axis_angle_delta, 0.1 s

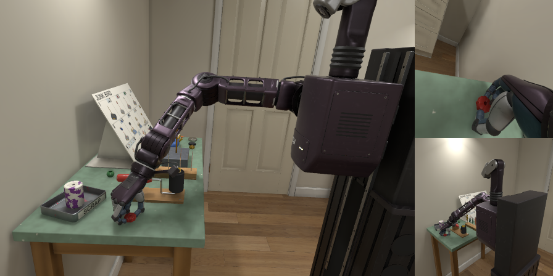R 535 87 0, 0 1 -100, 56 83 1, 13, tips 14 20 91, 15 55 92, 5 36 60, -9 34 53, -18 33 48. Base. Camera 338 602 400, 3 -95 -30, -100 -5 7

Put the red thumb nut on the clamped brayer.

position: 0.0 0.0 0.7; gripper: 0.0; thumb: 0.0 0.7 -0.2; index: 0.1 -0.8 -0.3; middle: 0.0 0.0 -0.3; ring: 0.0 0.0 -0.2; little: 0.1 0.1 -0.2
